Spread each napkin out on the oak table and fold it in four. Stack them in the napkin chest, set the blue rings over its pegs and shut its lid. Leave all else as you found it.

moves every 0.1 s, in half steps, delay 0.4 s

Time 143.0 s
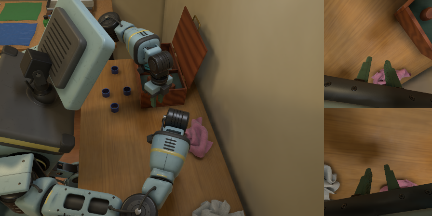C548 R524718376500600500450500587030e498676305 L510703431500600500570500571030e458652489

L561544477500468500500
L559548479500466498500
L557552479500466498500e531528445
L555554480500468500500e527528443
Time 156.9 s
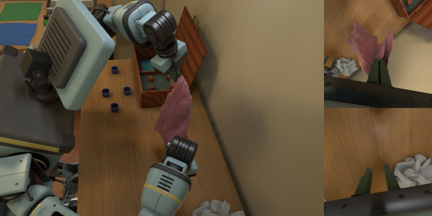C548 R526711343500600500597500525030e487673279 L524649410533594509571469563002e457627456

L504502500510530502500
L504502500510528502500
L504502500510528502500
L504504500510530502500e500498500
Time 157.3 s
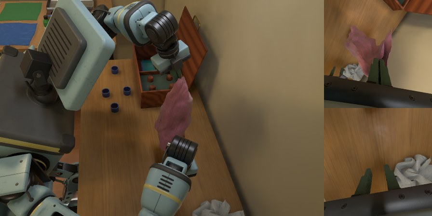C548 R526711343500600500597500525030e487673279 L525650410533594509585466540002e458628456

L502504502510528502500
L502502502510528502500
L504502500510530504500
L504504500508530504500
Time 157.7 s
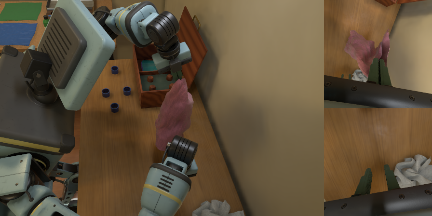C548 R526711343500600500597500525030e487673279 L526650410533594509592466520002e458629456

L502504500508528504500
L502504502510528502500
L502504500510530502500
L502504500508530504500
